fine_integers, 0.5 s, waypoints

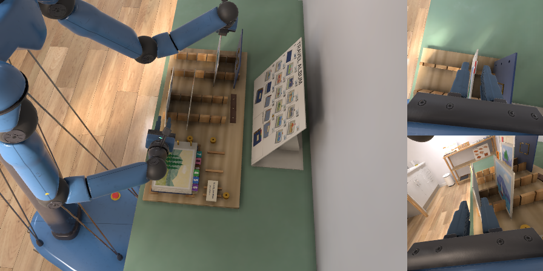R 373 117 140, 3 98 -18, 99 -6 -16, 24. L 573 539 202, -6 55 -83, 99 -6 -12, 24. Base. Camera 545 -805 1399, -2 57 -82, 100 4 0
37271,11653,14023,-14404,-11915,-10286,2386,57311,53862,20157,-19432,-17716,-4597,2409,0,0,0

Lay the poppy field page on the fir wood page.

37415,17983,12803,-14242,-12278,-10700,2386,57324,53835,20156,-19433,-17714,-4598,2409,14,1,0
